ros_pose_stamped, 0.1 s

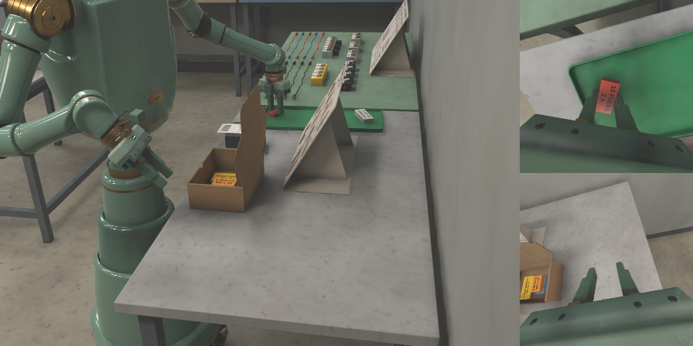R 406 -291 226, 62 28 -74, 39 -92 -2, 36. L 157 631 25, 1 0 -100, 99 -12 1, 29. Base. Camera 1200 -1146 805, -48 75 -45, 85 52 -4
right_pose: {position: {x: 0.4060, y: -0.2906, z: 0.2262}, orientation: {x: -0.914, y: -0.179, z: -0.354, w: 0.083}}
right_gripper: {position: 0.0362}
left_pose: {position: {x: 0.1568, y: 0.6307, z: 0.0246}, orientation: {x: 0.749, y: 0.663, z: 0.005, w: 0.001}}
left_gripper: {position: 0.0291}
base: {forward: 0.0000, left: 0.0000, turn_left: 0.000}

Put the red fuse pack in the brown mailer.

left_pose: {position: {x: 0.1580, y: 0.6295, z: 0.0447}, orientation: {x: 0.748, y: 0.663, z: 0.005, w: 0.001}}
left_gripper: {position: 0.0152}
